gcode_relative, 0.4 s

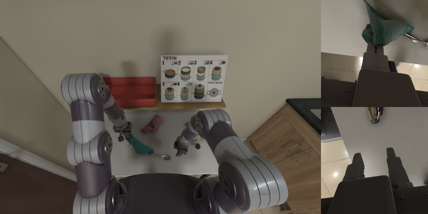R 334 -116 160, 0 14 -99, 100 0 0, 40. L 406 218 262, 8 0 -100, -1 -100 0, 2. Base. Head 0 48. Camera 21 0 953, 67 0 -74, 0 -100 0

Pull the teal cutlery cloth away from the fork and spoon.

T1 G91 G1 X-0.1 Y-3.9 Z1.8 A-0.2 B0.0 C0.0 S39.8
T2 G91 G1 X-1.3 Y4.6 Z4.8 A0.0 B0.0 C0.0 S0.0
